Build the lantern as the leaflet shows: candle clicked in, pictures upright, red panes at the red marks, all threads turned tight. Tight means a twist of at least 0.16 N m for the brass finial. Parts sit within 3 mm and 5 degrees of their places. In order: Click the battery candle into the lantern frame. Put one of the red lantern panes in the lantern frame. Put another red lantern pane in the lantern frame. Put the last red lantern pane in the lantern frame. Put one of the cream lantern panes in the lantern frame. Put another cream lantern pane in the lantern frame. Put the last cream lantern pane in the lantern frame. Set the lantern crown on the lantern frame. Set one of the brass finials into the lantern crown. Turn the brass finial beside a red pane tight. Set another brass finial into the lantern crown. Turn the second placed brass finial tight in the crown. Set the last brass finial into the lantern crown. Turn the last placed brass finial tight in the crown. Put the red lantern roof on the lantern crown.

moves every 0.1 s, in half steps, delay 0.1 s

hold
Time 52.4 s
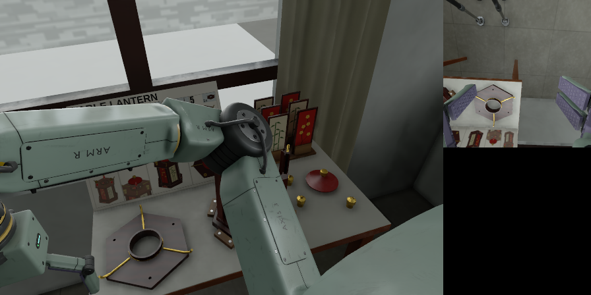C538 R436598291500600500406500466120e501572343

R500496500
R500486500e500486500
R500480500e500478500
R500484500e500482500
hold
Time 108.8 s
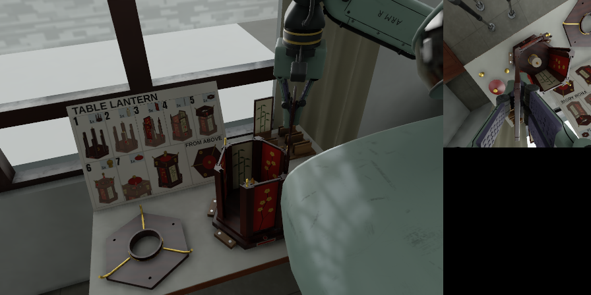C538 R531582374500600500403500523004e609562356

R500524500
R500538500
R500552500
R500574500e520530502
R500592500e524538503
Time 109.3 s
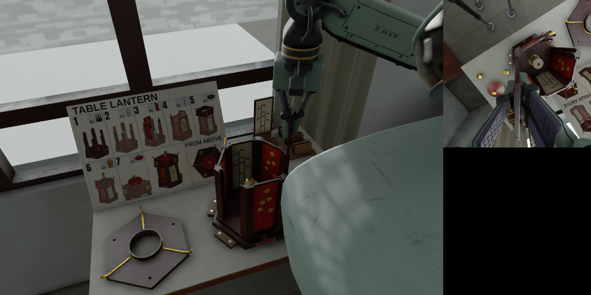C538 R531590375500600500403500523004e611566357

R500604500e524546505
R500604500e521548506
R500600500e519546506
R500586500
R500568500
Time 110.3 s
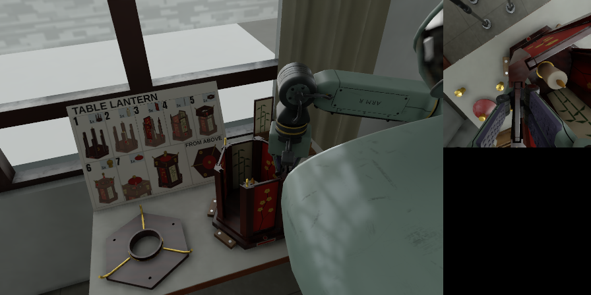C538 R531626375500600500403500523004e619582359

hold
hold
hold
hold
hold
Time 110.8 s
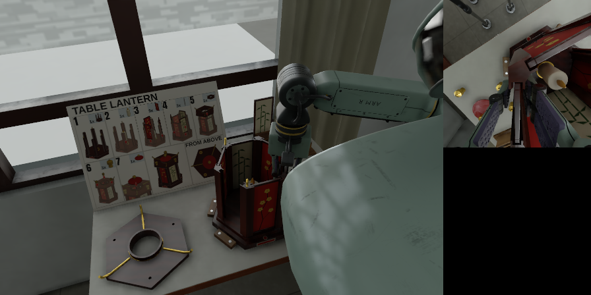C538 R531627375500600500403500523022e619582359

hold
hold
R500468500
R500434500
R500410500
R501402504e481452492
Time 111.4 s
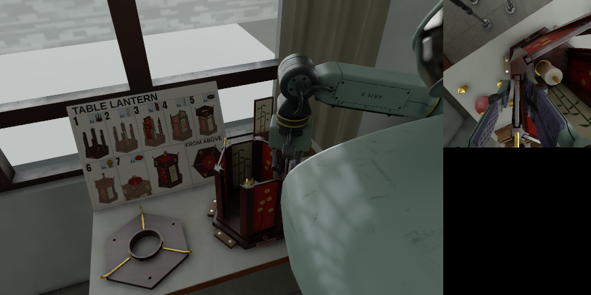C538 R531620375500600500403500523022e618579358

R499404525500510500500e478446491
R497416547500522500503
R495440574500530500500
R494466592498534499505
R495488601501534498500
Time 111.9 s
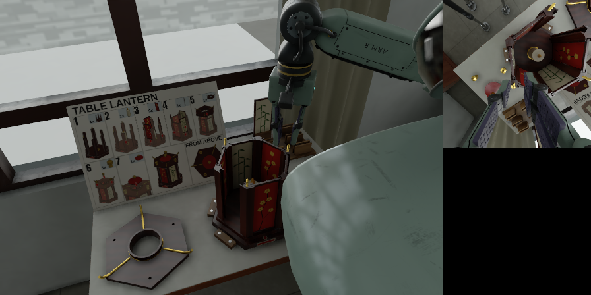C538 R531597384499600500407499536025e612567358

R495500603501534498500
R496506607502534501500e463488527
R496512607502534501503e463490527
R498520606502536499500
R497528601502534499500
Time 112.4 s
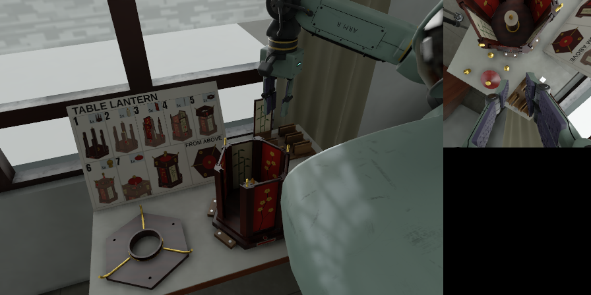C538 R529597411500600499422500563030e602564365

R497530601502534499500
R499532604502534501503
R497534601504534501500
R497536601504536499500
R498532599502534499500
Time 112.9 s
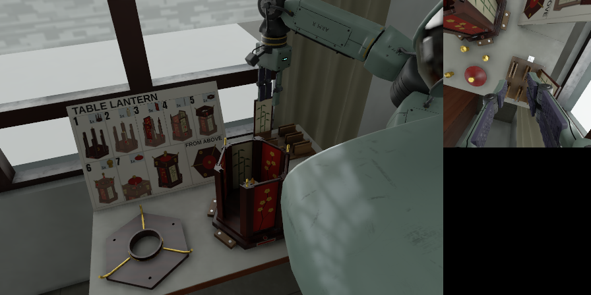C538 R529604438499600499445501584033e589567376

R498532598502532499503
R498530585502528499500
R498522562502520499500
R498512535502512501500
hold
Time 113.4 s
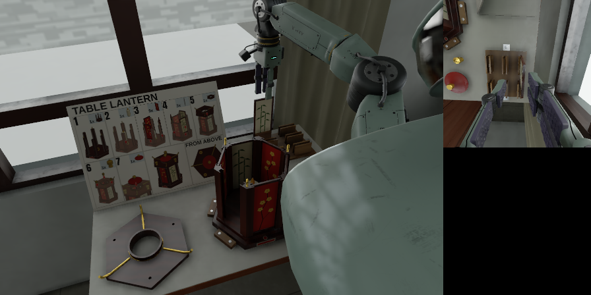C538 R529612460500600499469501595036e572573386

R501502502
R500500500502500499500
R499500502
R499506502
R500530500
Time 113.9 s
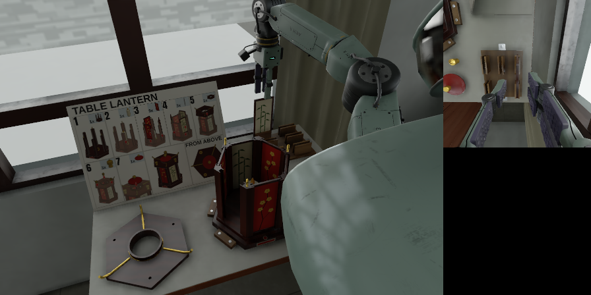C538 R528612462500600500471500596036e572574386

R500554500500498500492
R500566500
R500564500500500500485
R500558500
R500550500
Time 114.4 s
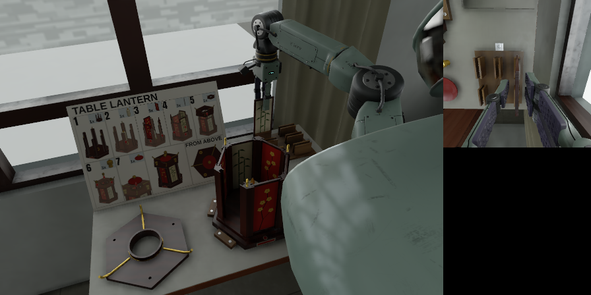C538 R528625462500600500470500595022e576579387

R500532500
hold
hold
R500498500500498500480
R500500500
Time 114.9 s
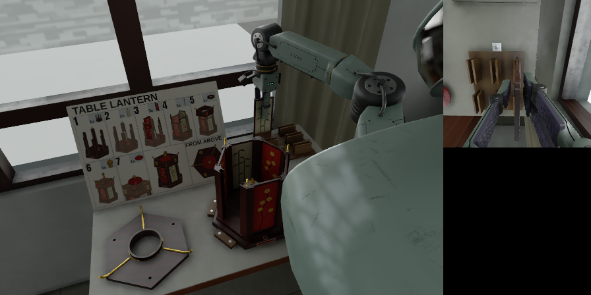C538 R528632462500600500470500595020e578582387

hold
hold
hold
hold
hold
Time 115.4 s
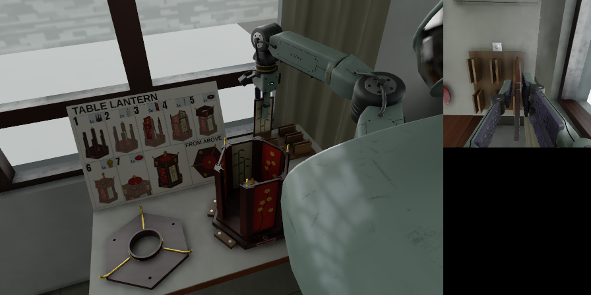C538 R528632462500600500469500595012e578582387

hold
hold
hold
hold
hold
R500466500
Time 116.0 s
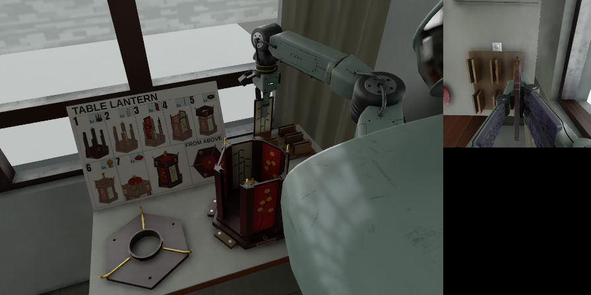C538 R528632462500600500470500595004e578582387

R500428500500502500500
R497400495
R497394491500506500500
R495392480500518500500
R491398466500528500500
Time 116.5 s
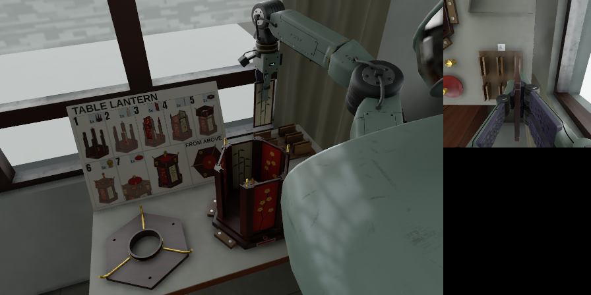C538 R528613461500600500472500596004e573574386

R486406448500534500500
R480418432500536500500
R475438415498538499500
R474456405498538499500e537470467
R472470398498536501500e542480471
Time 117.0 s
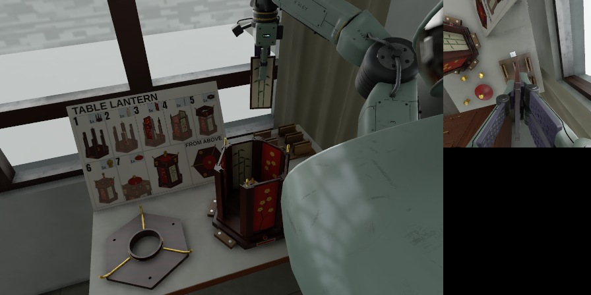C538 R524590446500600501502499600004e575561378

R471474393498536501500e540492478
R470478395498536501500e532494482
R469482393498538501500e527500487
R471484393496538501500e520496487
R471486393496536501500e514500494
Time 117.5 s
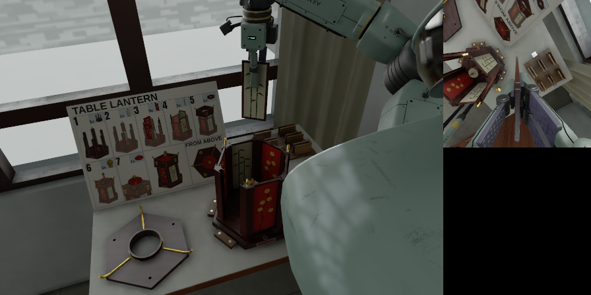C538 R516583419500600502535498594004e585557372

R469488393498536499500e509496492
R469492393498536499500e503500497
R467496392498532501500e499496498
R467498392498526501500e492502506
R467500392498516501500e486496504
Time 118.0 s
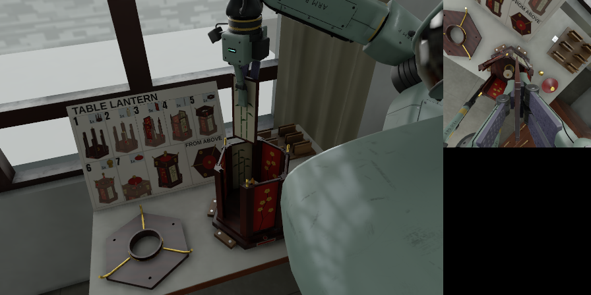C538 R507580390500600501563499578004e587556369

R466504396e478500510
R472508417e475508520
R478510439e479506515
R488506469e490502505
hold
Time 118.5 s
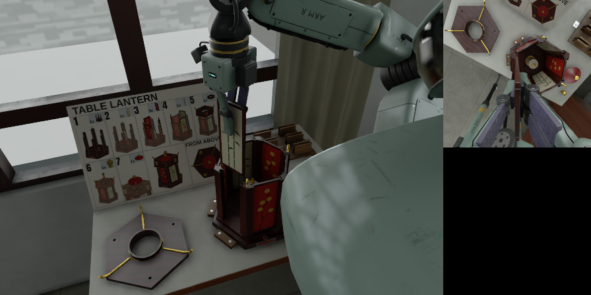C538 R500582367500600501568499573004e583556372

R501500498
hold
R500502500
R500512500
R500524500
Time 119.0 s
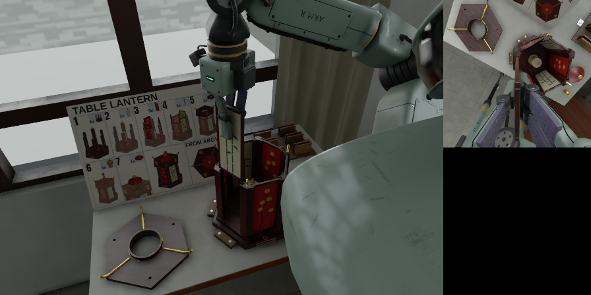C538 R499582365500600500568500573004e582556372

R500538500
R500550500
R500574500
R499594502
R500604500
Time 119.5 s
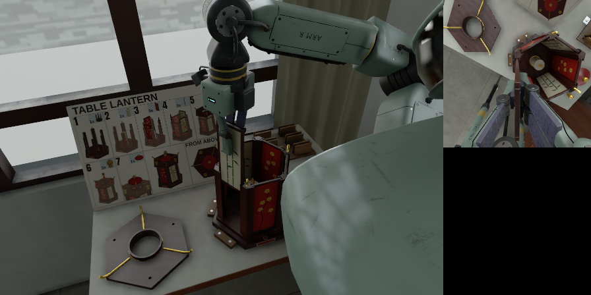C538 R499594365500600500568500573004e585561374

R500602500
R500596500
R500588500
R500566500
R500544500e502520509
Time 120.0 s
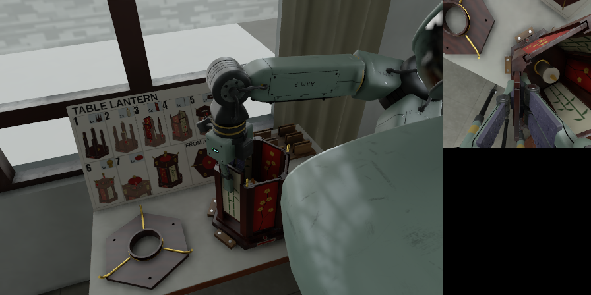C538 R499621365500600500568500573004e588570378

R500520500e500512506
R500508500e499506504
hold
hold
R500502500501500498516
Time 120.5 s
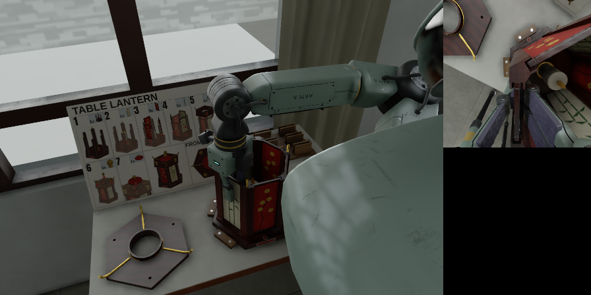C538 R499626365500600500568500573004e588573380

hold
hold
hold
hold
hold
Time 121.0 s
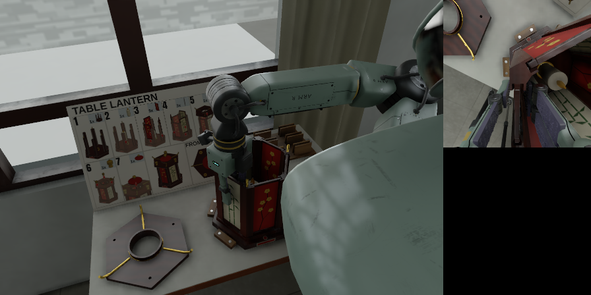C538 R499627365501600500568499573022e588573380

hold
hold
R500468500
R500432500
R500406500
R494404498500500500511
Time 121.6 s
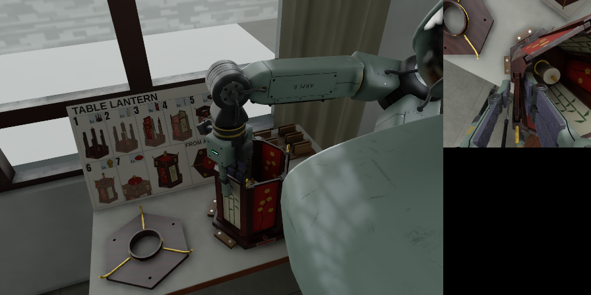C538 R499617365500600500568499573022e588570378

R467424490500496500500e455474505
R436458483500490500523e420500533
R416500480500486500500e403508538
R412536480498484499526
R410556480500484500500
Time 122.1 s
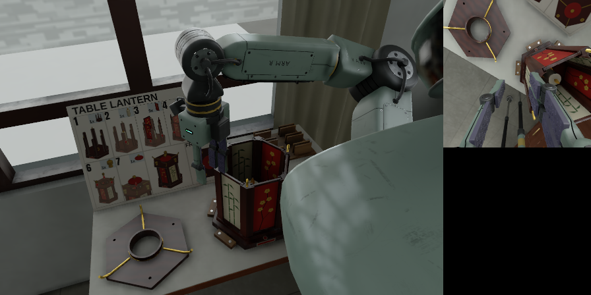C538 R486606362500600500563499578045e574566382

R413562485500484500522e409528527
R417566486499484502500e413540527
R417570486499482502520e417538519
R420570487501484502500e422530510
R419572486501484502520
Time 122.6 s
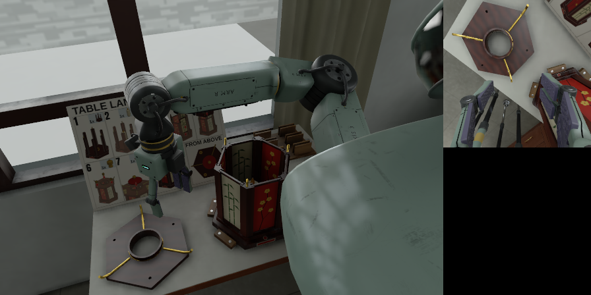C538 R464623358501600500550500586080e550572388

R422574488501484502500
R426574489499484502513
R444568492499488502500
R464560494501492502500
R484536497
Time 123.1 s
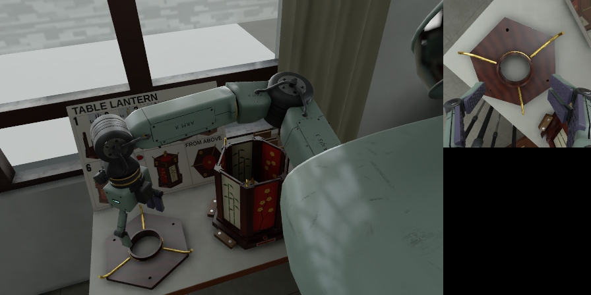C538 R446641355501600500539500592100e530581388

hold
hold
hold
R500520500
R501538498500500500497
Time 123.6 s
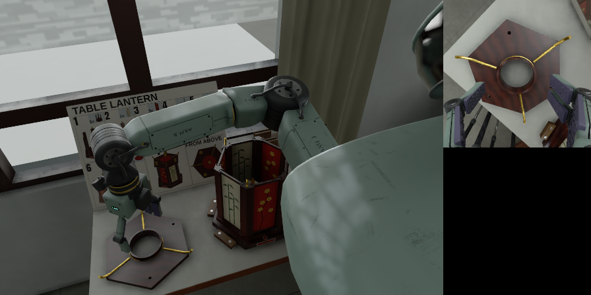C538 R445644355500600501538500592100e529583389

R501548498
R500544500500500500496
R500542500
R500534500
R500520500
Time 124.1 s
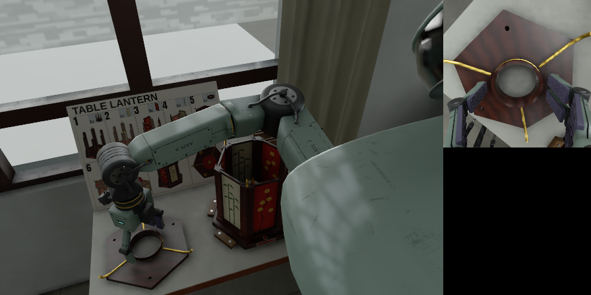C538 R445656355500600500538500592095e528588390

R500506500
hold
R502500501500500500481
hold
R500500500
hold
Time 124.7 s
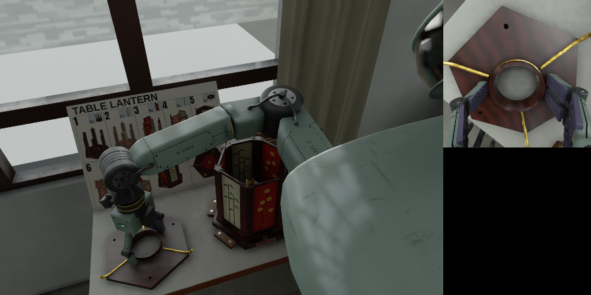C538 R445658355500600500538500592089e528589390

hold
hold
hold
R500500500500500500490
hold
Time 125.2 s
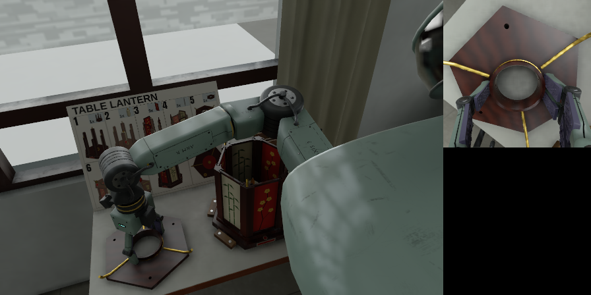C538 R445657355500600500538500592083e528589390

hold
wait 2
R500468500500502500500
R502434501500504500500
R502408501499506502500
R504398501500510500500
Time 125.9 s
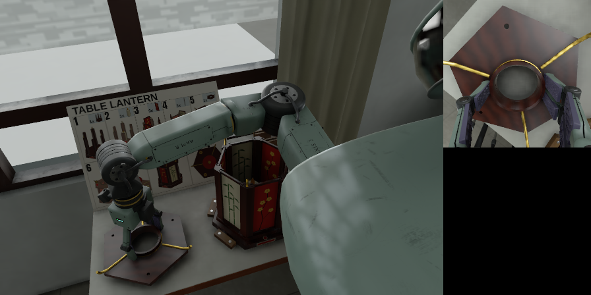C538 R445651355500600500540500592083e528586389

R507394504500514500500e510456488
R511396505500514500500
R519398508500516500500
R526400510501516498500
R541408516501516498500
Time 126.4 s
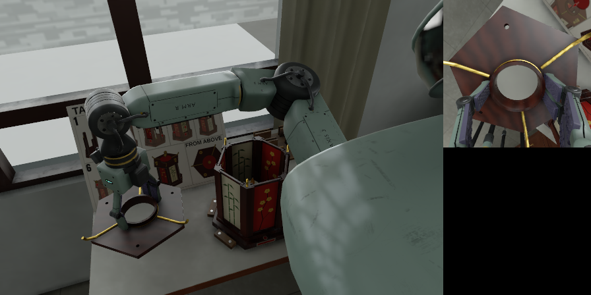C538 R448624356499600500550500586083e533573386

R556420523500516500500
R573436528500516500500
R585452531499516498500
R590460535499516498500
R592466535500516500500
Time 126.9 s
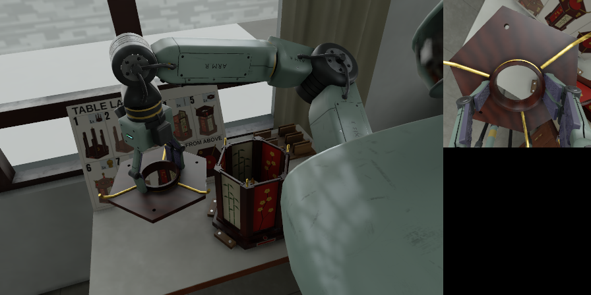C538 R464604362500600500563500578083e549565384

R594476534500516500500e592508494
R599486533499516498500e592516492
R599496533499516498500e593520488
R598500535501516498500e592522483
R601502534501516498500
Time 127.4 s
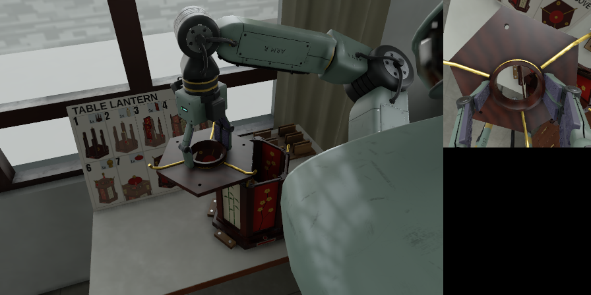C538 R489599371499600500574500568083e574567382

R597502533499514498500
R578506527
R553508518e550512477
R526506510e530498482
R510502503
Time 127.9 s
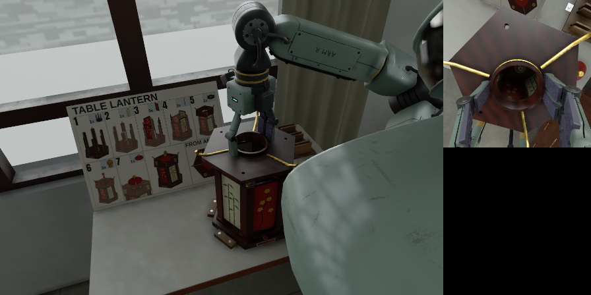C538 R512600378500600500580500560083e595573375

hold
hold
R498508501
R498518501
R498524501
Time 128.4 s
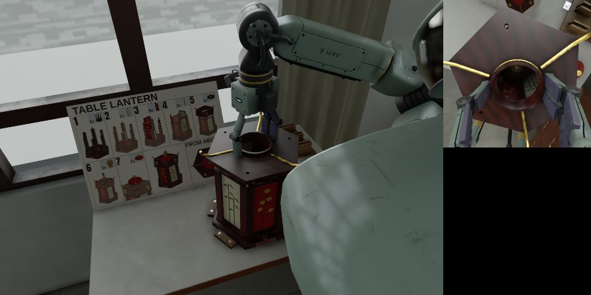C538 R513601379501600500580500561083e596573375

R500522500
R500522500
R500522500
R500512500
R500504500
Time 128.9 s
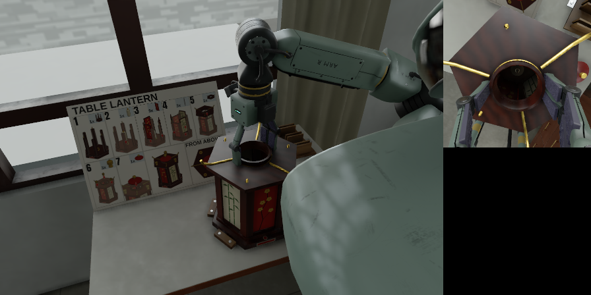C538 R512607379501600500580500561083e597575375

hold
hold
R500504500500500500515
hold
hold
hold
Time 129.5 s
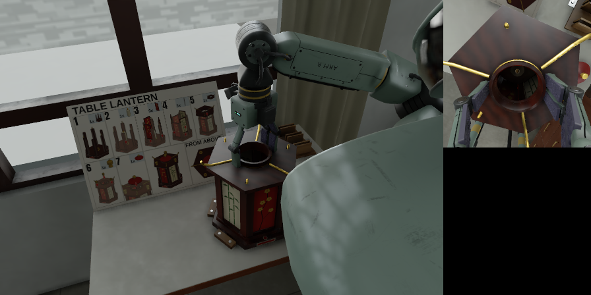C538 R512608379500600500580500561090e598576375

hold
hold
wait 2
R508470500500492500500e503484490
R520446502500478500492e511468476
R548452506499458502500e536478463
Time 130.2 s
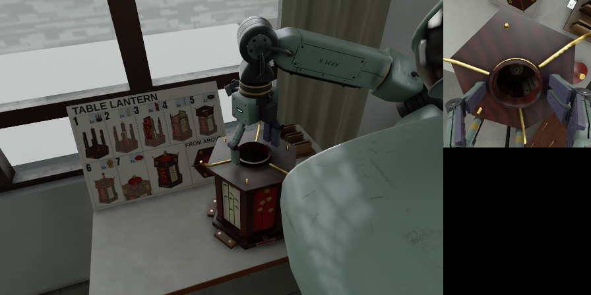C538 R514604379500600500577500564098e598575375

R575480507500442500486e563496448
R591500510500434500500e577506435
R591514510500434500493e577510429
R589526509500432500500e572512425
R587536509501432498491e566516426
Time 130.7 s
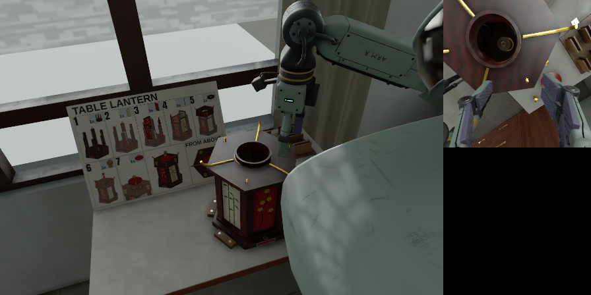C538 R534602381499600500532500595078e613573360

R581542507501434498500e557518427
R579552507501432498491e554518422
R574556505500432500500e545516424
R573560507500430500492e540512422
R571562506501432498500e534514427
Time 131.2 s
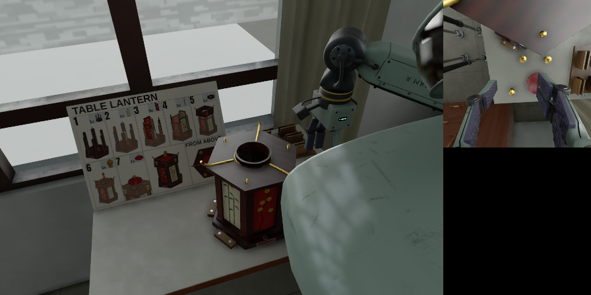C538 R555615383499600500471500596065e629578340

R570564504501432498491e531528436
R565564505500432500500e527532443
R563566504500432500491e523536449
R562570504502432499500e523556457
R553570503502434499494e520556462
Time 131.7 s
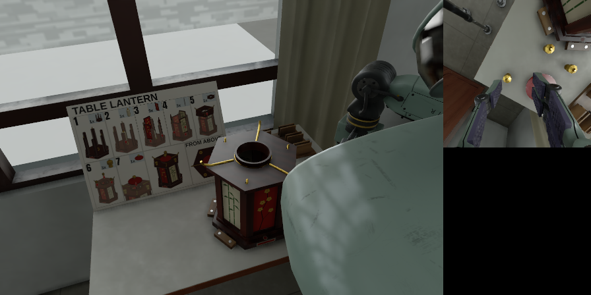C538 R573633384499600500420500560048e637586323

R539566503501444498500e512542474
R525556501501454498500
R510532501500474500500
R504512499500490500500
hold
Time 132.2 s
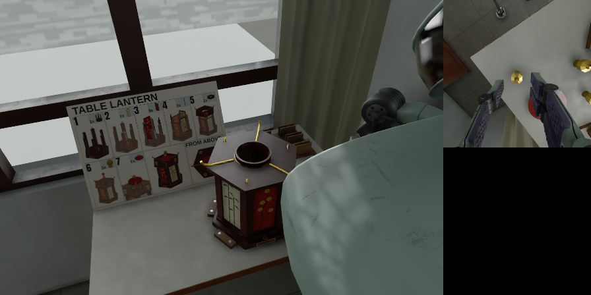C538 R581646384499600500403499525044e640598317

hold
R500522500501504498497
R500546500500508500489
R500552500500506500500
R500546500
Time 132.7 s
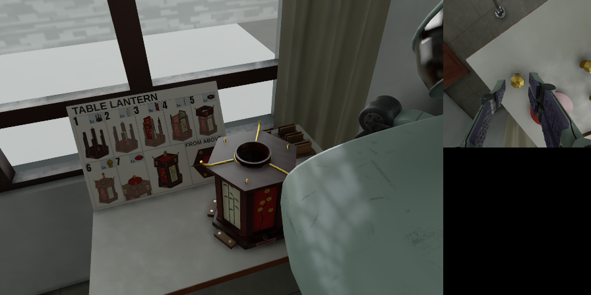C538 R581652384500600500404500528035e640600317

R499528498
hold
hold
R499498502500500500485
hold
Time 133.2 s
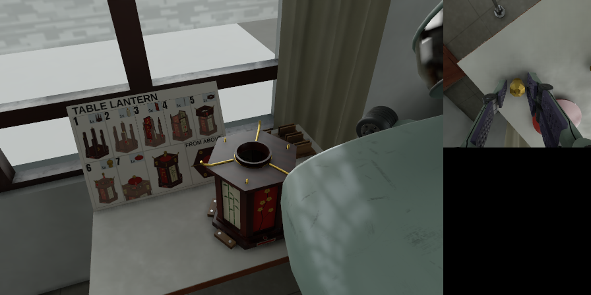C538 R581657384500600500404500528033e640603316

R500500500
hold
hold
hold
R500500500500500500495
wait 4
R500464500500492500500
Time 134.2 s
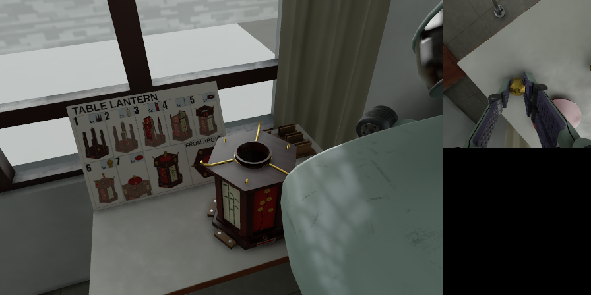C538 R581657384500600500404500528022e640603317

R496424499500482500500
R488400497500468500500
R479394494500458500500e488424507
R465394492498452499500e483416514
R453400488498454499500e481438530
